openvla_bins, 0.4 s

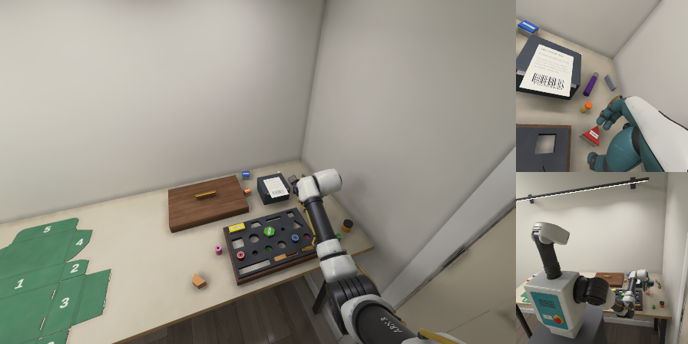R 205 119 838, -4 79 62, 18 -60 78, 44, tips 14 18 124, 24 76 125, 6 76 125, -10 40 66, -22 40 59. Base. Camera 706, 0 -77 -63

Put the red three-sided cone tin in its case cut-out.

135 134 151 130 137 130 115 128 128 128 128 128 128 128 128 128 128 128 128 128 128 128 128 128 128
